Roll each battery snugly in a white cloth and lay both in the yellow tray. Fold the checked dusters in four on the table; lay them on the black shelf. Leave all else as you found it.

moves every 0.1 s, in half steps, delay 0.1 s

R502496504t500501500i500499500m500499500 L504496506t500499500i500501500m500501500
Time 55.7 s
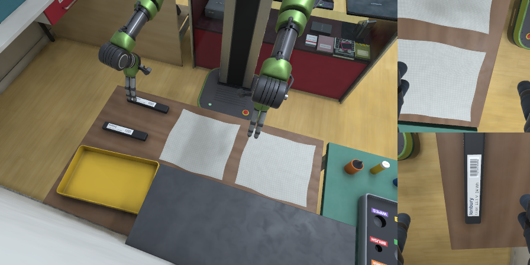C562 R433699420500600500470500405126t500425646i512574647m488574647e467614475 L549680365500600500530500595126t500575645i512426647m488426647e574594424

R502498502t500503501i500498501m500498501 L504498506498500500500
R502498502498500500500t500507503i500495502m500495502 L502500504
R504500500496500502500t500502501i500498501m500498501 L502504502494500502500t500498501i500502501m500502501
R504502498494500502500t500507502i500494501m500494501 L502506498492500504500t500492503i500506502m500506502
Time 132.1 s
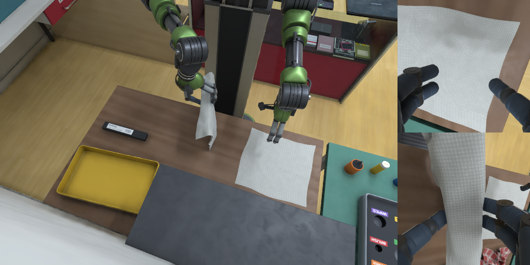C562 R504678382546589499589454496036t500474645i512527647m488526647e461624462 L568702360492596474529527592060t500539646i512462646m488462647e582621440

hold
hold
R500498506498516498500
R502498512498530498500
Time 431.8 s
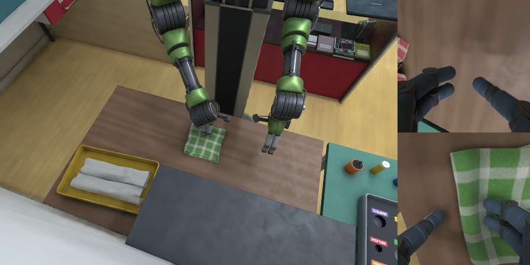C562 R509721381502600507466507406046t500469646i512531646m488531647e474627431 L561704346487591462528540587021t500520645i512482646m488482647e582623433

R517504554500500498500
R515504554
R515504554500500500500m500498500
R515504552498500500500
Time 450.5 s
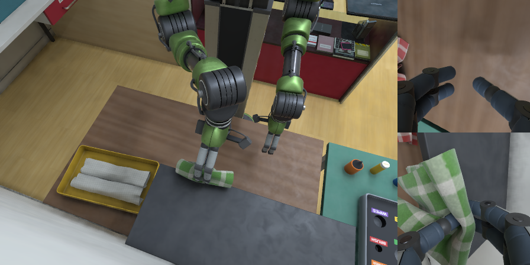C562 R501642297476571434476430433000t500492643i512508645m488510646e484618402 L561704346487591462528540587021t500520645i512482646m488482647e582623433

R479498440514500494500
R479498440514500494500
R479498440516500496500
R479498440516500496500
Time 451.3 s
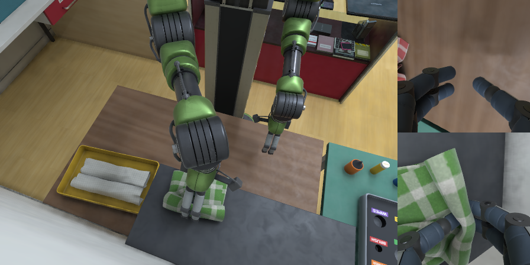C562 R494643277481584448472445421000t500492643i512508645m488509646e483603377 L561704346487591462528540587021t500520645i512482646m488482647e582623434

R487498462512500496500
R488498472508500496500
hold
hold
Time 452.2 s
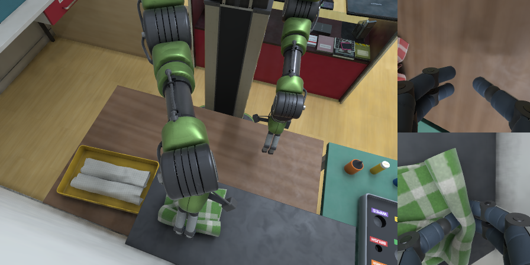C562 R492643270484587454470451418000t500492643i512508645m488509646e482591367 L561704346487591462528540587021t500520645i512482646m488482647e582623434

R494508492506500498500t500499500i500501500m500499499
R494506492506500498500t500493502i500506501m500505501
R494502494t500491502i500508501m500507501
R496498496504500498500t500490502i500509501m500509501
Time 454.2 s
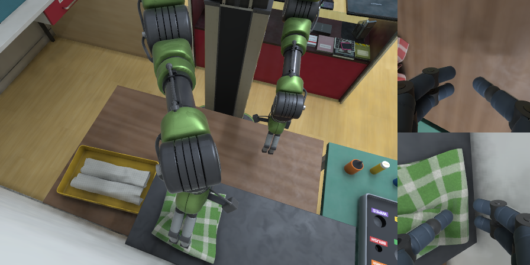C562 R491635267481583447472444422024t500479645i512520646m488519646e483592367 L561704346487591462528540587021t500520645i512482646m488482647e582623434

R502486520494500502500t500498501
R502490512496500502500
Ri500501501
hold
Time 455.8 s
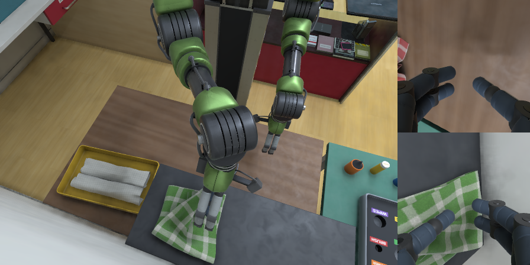C562 R503637274478575437475433430022t500481645i512518646m488519646e488602378 L561704346487591462528540587021t500520645i512482646m488482647e582623434

R504536520t500506498i500495498m500496499
R490526520t500499500i500501500m500500501
R474516520t500498501
R458506521i500503501m500501501
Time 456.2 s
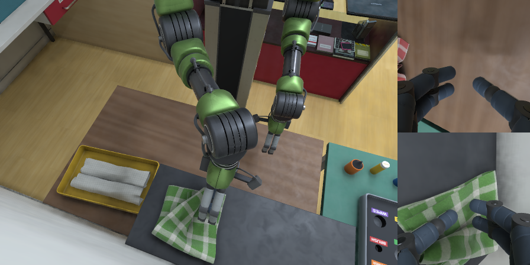C562 R504643277478575437475433430015t500484644i512515646m488517646e488605381 L561704346487591462528540587021t500520645i512482646m488482647e582623434

R450504523
R446500521
R448500521
R450500521
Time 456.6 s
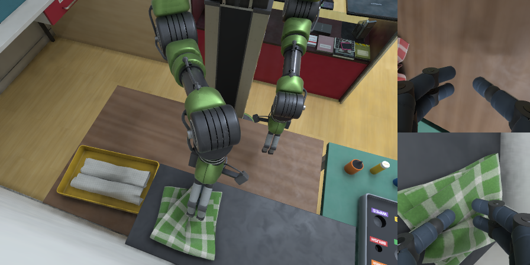C562 R497644280478575437475433430020t500481646i512518646m488518647e484608385 L561704346487591462528540587021t500520645i512482646m488482647e582623434

R452500521
R452498521
R450498519t500499500
R452498519
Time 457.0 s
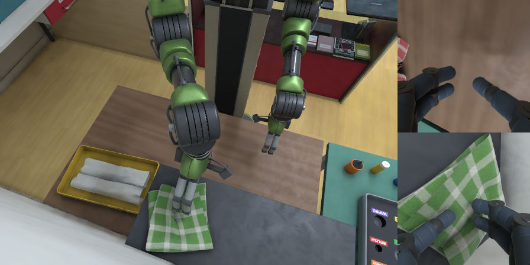C562 R489644283478575437474433430020t500481646i512518646m488518647e481611388 L561704346487591462528540587021t500520645i512482646m488482647e582623434

R452496521
R454494523498500502500
R458486523
R464476523494500502500
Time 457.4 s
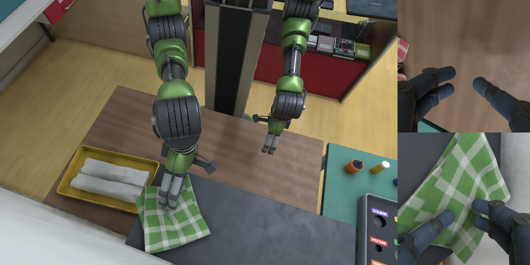C562 R482644286478574437475433430020t500481646i512518646m488518647e477614391 L561704346487591462528540587021t500520645i512482646m488482647e582623434

R474468524492500502500
R486464524490502504500
R498464524490502504500
R506464526488500504500
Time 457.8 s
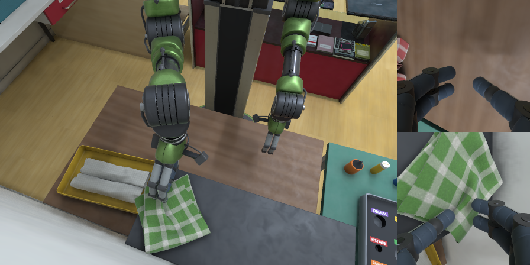C562 R477640289477572434475430433020t500481646i512518646m488518647e476616395 L561704346487591462528540587021t500520645i512482646m488482647e582623434

R510464528486500504500
R515464530486500506500
R517462532484500506500
R519466532484500506500
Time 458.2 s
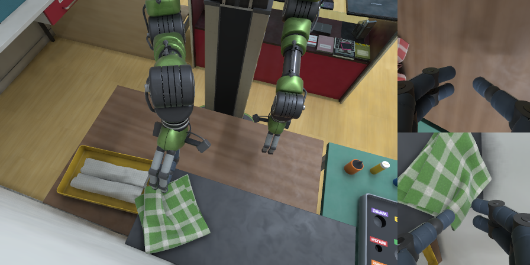C562 R478634293475566429477425438021t500481646i512518646m488518647e476618400 L561704346487591462528540587021t500520645i512482646m488482647e582623434

R521468530486500504500
R518474524488500504500
R514480518490500504500
R510488512
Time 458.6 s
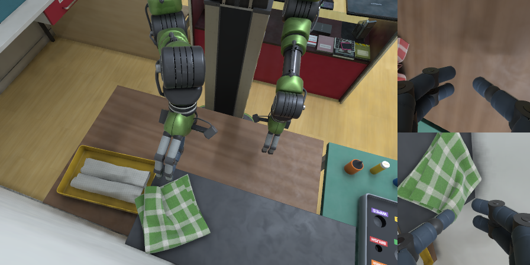C562 R481628298473560424480420444021t500481646i512518646m488518647e477620405 L561704346487591462528540587021t500520645i512482646m488482647e582623433

hold
hold
R500498504
hold
hold
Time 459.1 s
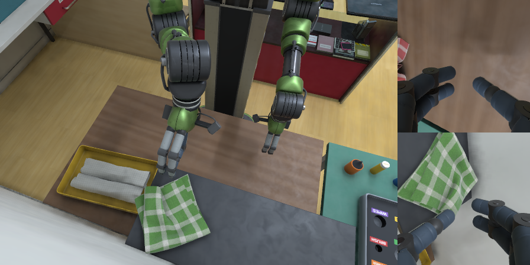C562 R483627299472557423481418446021t500481646i512518646m488518647e478621407 L561704346487591462528540587021t500520645i512482646m488482647e582623433

hold
R496498504 L498488500498500500500
R492498508498498500500 L496476496494500502500t500499500
R484498512498496500500 L490458492490500502500
R480498516496492498500 L486444488486500504500
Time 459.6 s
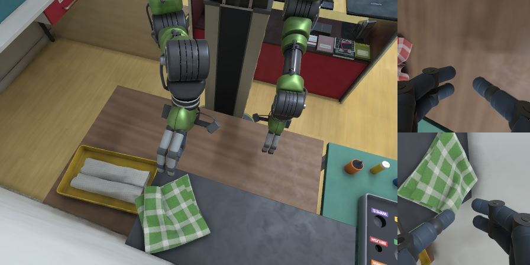C562 R482627299473557423481418446021t500481646i512518646m488518647e478621407 L561702345487591460528542586020t500519645i512482646m488482647e582623434

R474496520496490498500 L482430484482500504500m500501500
R470498523496490498500 L478420480480498506500
R468496523496490500500 L474416478480498506500
R468498521496490500500 L470416477480500506500i500499500
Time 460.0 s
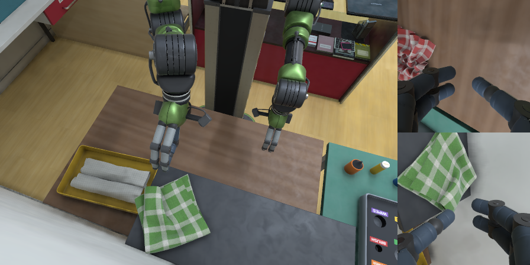C562 R478627302477556420483417447021t500481646i512518646m488518647e475623411 L558690342485586452526551582019t500519645i512482646m488482647e584622437

R470498519496492500500 L468416475482500506500t500496499i500502500m500503499
R472500516498492498500 L464418473482500506500t500499500i500501500m500501500
R474500514498494498500 L461416471482500506500t500497499m500502499
R472500514500494498500 L457416471480498506500t500501500i500499500m500499500
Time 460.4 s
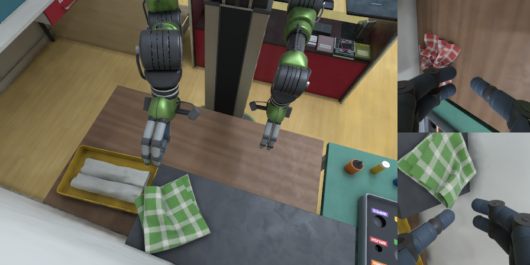C562 R473627305482554418485416448021t500481646i512518646m488518647e473624415 L552677338482580443524560577016t500517645i512483646m488484646e586622438

R474500514500494498500 L453416471480498506500i500501500m500500501
R474502514500494498500 L449418471482498506500
R476502512 L447420471482498504500
R474502512498496500500 L445422469484498504500i500499500
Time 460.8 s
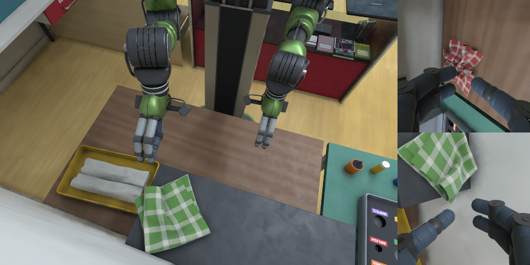C562 R469627306485555418486416447021t500481646i512518646m488518647e472625418 L544663332480573435521568570017t500517645i512483646m488484647e588622434

R476502512498496498500 L443426469484498504500t500497500i500502500m500503499
R476504512500494498500 L439430465486498504500t500501500i500499500m500501499
R476504510500494498500 L439436465488498504500t500498500i500502500m500503499
R478504510 L437442461t500501500i500499500m500500499
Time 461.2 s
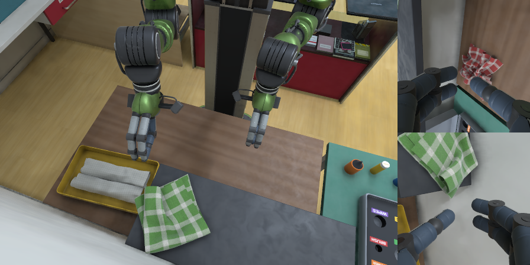C562 R465628308488554417487416447021t500481646i512518646m488518647e470625420 L535651326480567429519574564015t500517645i512484646m488485646e588624426

R478504508500494498500 L437452459494498502500i500501500m500499500
R480504508500494498500 L435458457i500499500
R478504508500494498500 L433464455498496500500t500497500i500502500m500502500
R478506508500494498500 L431468451500496500500t500499501i500501501m500500501
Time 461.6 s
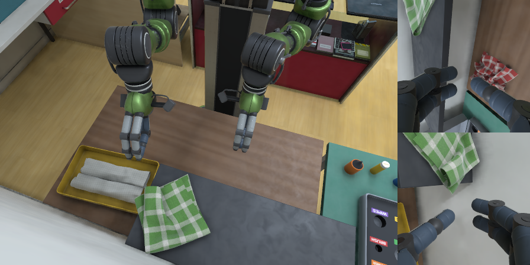C562 R462629309491555417488416447021t500481646i512518646m488518647e469625421 L525643319480565426518576562015t500517645i512484646m488485646e582627415

R478506508500494498500 L427470447500496500500t500497499i500502499m500502499
R480506506500494498500 L425472443502496500500t500501500i500499500m500499500
R480506504500492498500 L423474441502496500500t500501500i500501500
R482506504500492498500 L423476439502494500500t500501501i500499501
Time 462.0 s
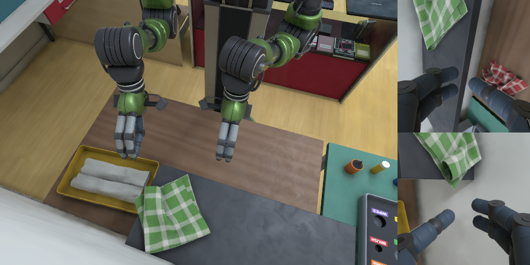C562 R458630310495555416488417446021t500481646i512518646m488518647e468626422 L513639310482565426516576563012t500515645i512485646m488486646e571627402

R482508504500492498500 L425480439504494500500t500497499i500502499m500502499
R484508504500494498500 L427486439504494500500t500501500i500501500m500499500
R486508502502494498500 L431494441506494500500t500497499i500503499m500502500
R486508500502494498500 L433504443508496500500t500495498i500504499m500503499
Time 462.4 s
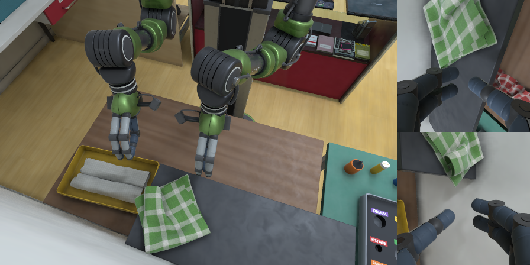C562 R455631310499555416490417446021t500481646i512518646m488518647e468626423 L500636300485567427514575565012t500515645i512486646m488486646e559624389

R488508496502494498500 L441518449512496498500t500492497i500506498m500505498
R492508494502494498500 L449528455514496498500t500502501i500499501m500499501
R494506494 L461530465514496498500
R496504498 L474526474512496500500
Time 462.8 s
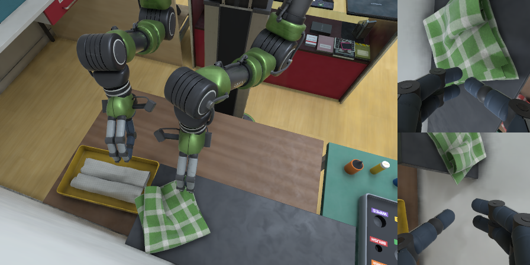C562 R453633309503556417491418444021t500481646i512518646m488518647e467625422 L491640291488572431513570570005t500511644i512489646m488488645e550619378

R498502500 L486516486
Li500499500
L500502500
L502500502500500500500
